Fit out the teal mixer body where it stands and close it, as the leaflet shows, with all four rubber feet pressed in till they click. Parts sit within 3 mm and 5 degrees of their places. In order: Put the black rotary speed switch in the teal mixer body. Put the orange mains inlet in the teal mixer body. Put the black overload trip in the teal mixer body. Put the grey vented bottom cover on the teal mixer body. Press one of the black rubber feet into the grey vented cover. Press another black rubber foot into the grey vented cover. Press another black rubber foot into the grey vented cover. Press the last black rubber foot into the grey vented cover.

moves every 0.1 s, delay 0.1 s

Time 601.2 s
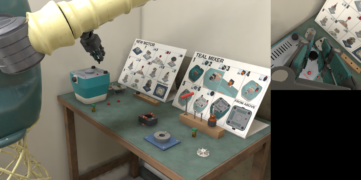C521 R451580602523572566595500468021e524488496

R446505499500495500500
R449508500500495500500
R459515500
R471520500
R484518499
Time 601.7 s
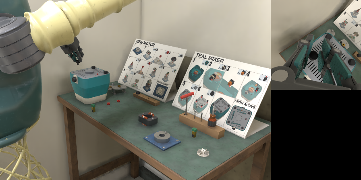C521 R424583602517572567597499476021e512490515

R493513499500499500500
R498507499
R499502499
hold
hold
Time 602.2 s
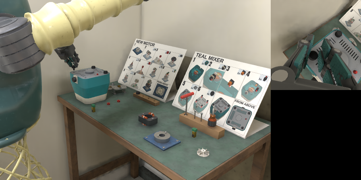C521 R420589602516572567597500477021e510494520

R499505500
R499509500500500501500
R499510500
R500509499
R499509499
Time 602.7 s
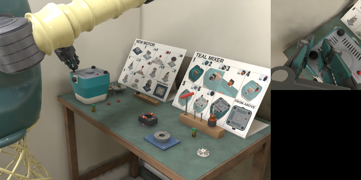C521 R420592603516572567597501477021e510497521

R499509499
R499509499
R499508499
hold
hold
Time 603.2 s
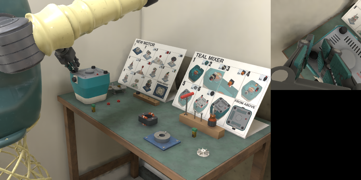C521 R420595602516572568597500477021e510500522

R499504500
R499503500
R499501500
R499499500
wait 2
R499499499500500500515
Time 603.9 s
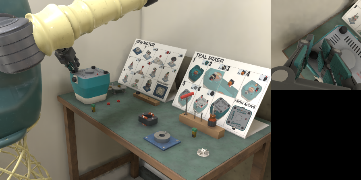C521 R420595602516572567597500477021e510499522

R499499499500500500513
hold
hold
R499498500
R499493500
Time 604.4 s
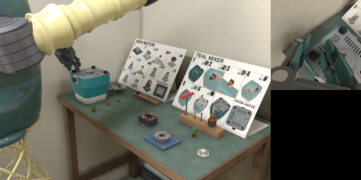C521 R420595602516572567597500477034e510499521

R504487500
R512482500
R524482501
R538485503500499500500
R546490504
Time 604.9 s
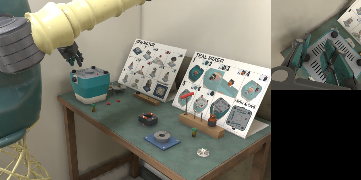C521 R426587603516572567597500477034e513493515

R549495504499499500500
R550498504499499500503
R550500505500499500500
R550503504500499500500
R550506504
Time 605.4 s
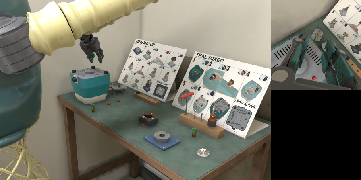C521 R452584606514573567598500479037e527491495

R549509504499499500500
R548511504
R548514504500499500500
R546519503500499500500
R543524503
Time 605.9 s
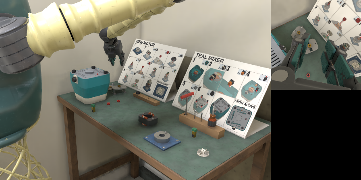C521 R480589609513574567598500481037e535494480

R540529503499499500500
R535534503
R529539502500499499500
R520541501
R512537500
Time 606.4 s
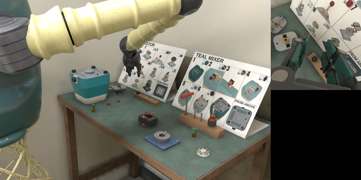C521 R501606611511574566599500483037e539505476

R505528500500500500500
R500518499
R499510499
hold
hold
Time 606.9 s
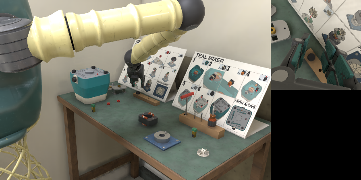C521 R505619611511574566599500483037e541515477

hold
R499504500
R499509500
R499514500
R499517500500500500488
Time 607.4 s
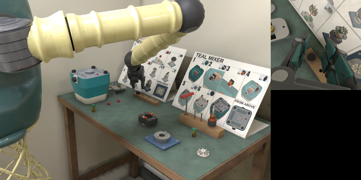C521 R505622611511574566599500483037e541517477

R498514499
R498509499
R499504500
hold
hold
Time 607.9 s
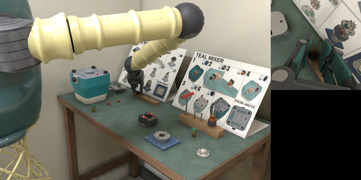C521 R505627611511574566599500483025e542522478

R500500499500500500487
hold
hold
hold
hold
R499496500
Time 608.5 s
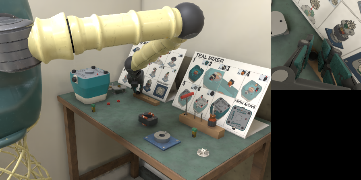C521 R505627611511574566599500483021e542522478

R499490500
R499481499
R499476499
R498479499
R499486500
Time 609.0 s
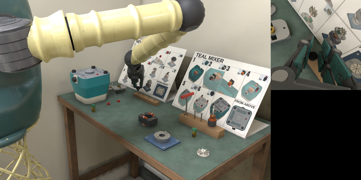C521 R505619611511574566599500483021e541516477

R499493500
R499498500
hold
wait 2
R499496499
R498490499
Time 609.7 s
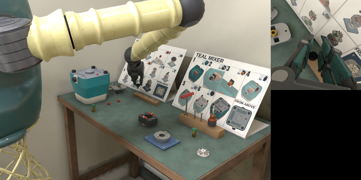C521 R505616611511574566599500483021e541512477

R496480498
R493471497
R487463495
R481459492
R473461488
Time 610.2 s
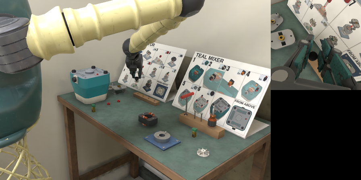C521 R502603610511574566599500483021e539502474

R467465485
R463471482
R459476481
R457481480
R455485480
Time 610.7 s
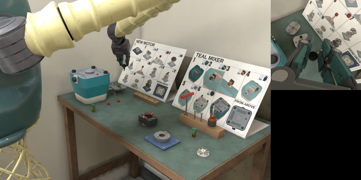C521 R484585601511574566599500483021e536489471

R454489480
R453493479
R453497479
R454500479
R455505479
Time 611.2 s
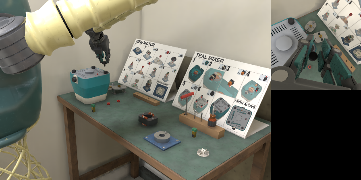C521 R460579590511574566599500483021e532484477

R456509480
R465516484
R476520489
R488518494
R496513498
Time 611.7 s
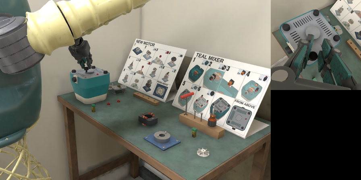C521 R440586580511575566599500483021e528488491

R498507499
hold
hold
hold
R500504500
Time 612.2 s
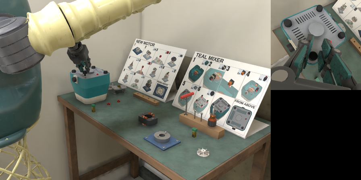C521 R439589580511575566599500483021e528491493

R500508500
R500510500
R500509500
R499508499
R499508499
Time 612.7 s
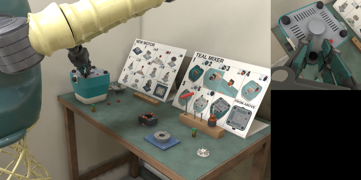C521 R440593580511575566599500483021e528494494

R499509500
R499508500
R499506499
hold
R499506500500500500500
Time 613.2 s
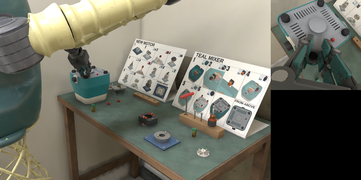C521 R439595580511574566599500483021e529496495

hold
hold
R500504500
R500502500
R499501500
R499499500
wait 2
R499499500500500500514
R499499500500500500513
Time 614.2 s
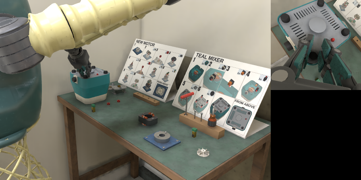C521 R439595580511574566599500483021e529496495

R499499499
hold
R499498499
R499495500
R499488500
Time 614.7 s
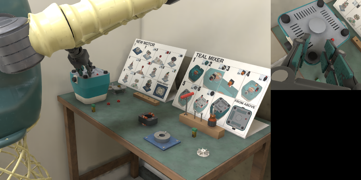C521 R439594580511574566599500483034e529495494

R499480499
R499471499
R499463500
R499458500
R499457500
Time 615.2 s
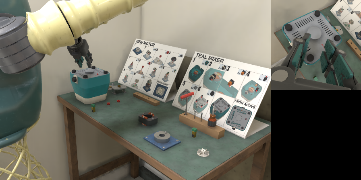C521 R440581580511574566599500483034e527484489

R499461500500500500540
R499468500500500500540
R499477500500500500540
R499485500500500500521
R499492500
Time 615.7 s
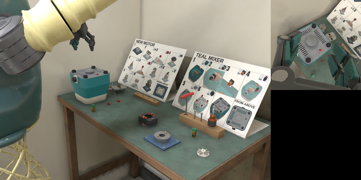C521 R439561580511574566599500483077e523469479

hold
hold
R499501499
hold
hold
hold
